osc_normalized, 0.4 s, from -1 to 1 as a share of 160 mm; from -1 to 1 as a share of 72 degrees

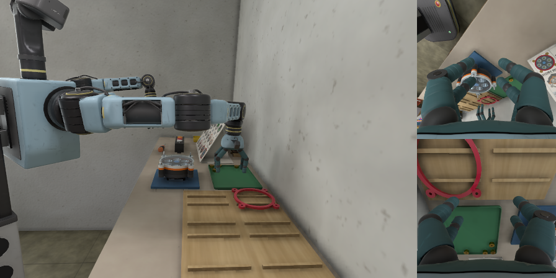R 525 -421 118, 0 1 -100, -66 75 1, 84, tips 19 -51 132, 19 50 132, -19 51 132, -19 -50 132. L 571 55 212, -2 -25 -97, 100 -10 0, 36, tips 18 26 130, 19 -26 131, -19 -26 131, -19 26 131. Base. Camera -219 -827 422, 80 55 -23, 58 -81 5

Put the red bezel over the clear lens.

[0.035, -0.388, -0.188, 0.000, 0.000, 0.000, -0.54, 0.000, 0.000, 0.000, 0.000, 0.000, 0.000, 0.000, 0.000, 0.000, 0.000, 0.000, 0.000, 0.000, -0.002, 0.000, 0.000, 0.000, 0.000, 0.35, 0.000, 0.000, 0.000, 0.000, 0.000, 0.000, 0.000, 0.000, 0.000, 0.000, 0.000, 0.000, 0.000, 0.000, 0.000]
